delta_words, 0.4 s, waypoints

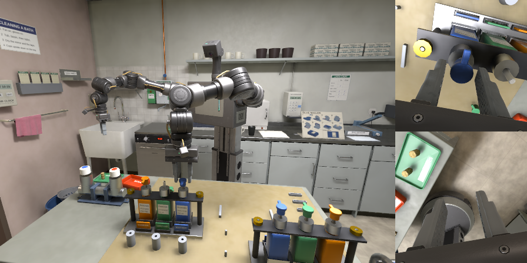R -577 300 1151, 1 100 0, -60 1 80, 38. L -54 338 632, 1 100 0, -100 1 9, 38. Base. Camera 553, 0 25 97, 100 0 0

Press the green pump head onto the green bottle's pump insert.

R up 1 away 1 tipaway 0 L left 20 up 20 away 40 ccw 7 open 10 B500500500
